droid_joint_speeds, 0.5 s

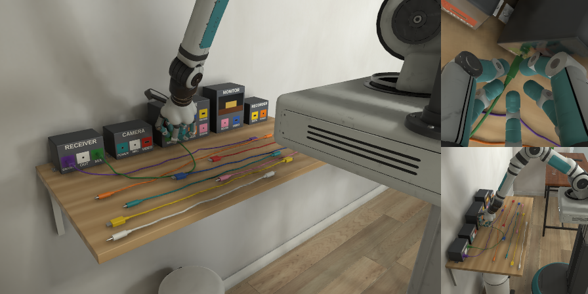R joints -11 49 103 85 -14 32, 693 68 977, 51 -14 -85, -32 -95 -3, 27, tips 0 -23 147, 22 -7 146, 10 17 146, -15 17 146, -20 -7 146. Torso joints 862. Base. Camera -161 588 1336, 71 -59 -38, -63 -77 1

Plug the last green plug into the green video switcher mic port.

[0.00, -0.02, 0.20, -1.36, -0.20, 1.29, 0.83, 0.000, 0.003, 0.000, -0.017, 0.012, -0.003, 0.000, 0.000, 0.000, 0.004, 0.000, 0.000, 0.000, 0.000, 0.000, 0.000, 0.001, 0.000, 0.000]
